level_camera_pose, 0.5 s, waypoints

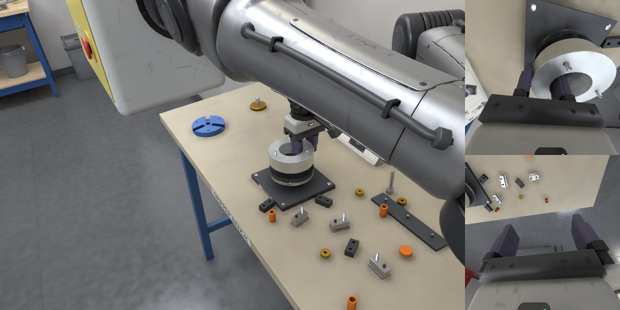R 230 359 474, 0 100 0, 46 0 -89, 94. L 129 593 844, -1 100 0, -89 -1 -45, 34. Base. Camera 698, -7 58 82, 99 11 0
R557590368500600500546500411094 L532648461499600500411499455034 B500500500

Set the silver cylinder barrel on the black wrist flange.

R558590369500600500546500411094 L532653461498600500411498455000
